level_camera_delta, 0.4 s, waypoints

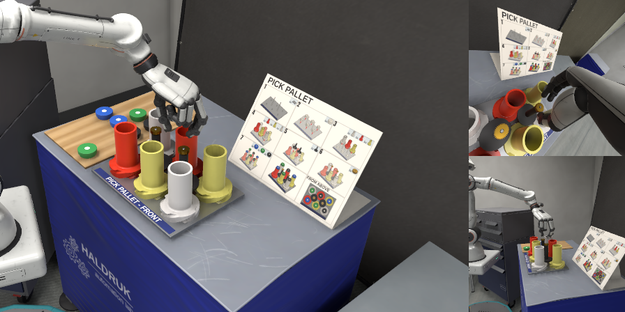R -97 828 1259, 1 100 -1, 98 -1 -19, 42, tips 21 35 176, 34 98 178, 9 98 178, -14 56 91, -31 57 81. Base. Camera 1053, 4 59 81, 100 -6 0

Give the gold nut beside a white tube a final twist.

R477496524501448500500t500500500i500500500m500499500r499501503l501499503 B500500500
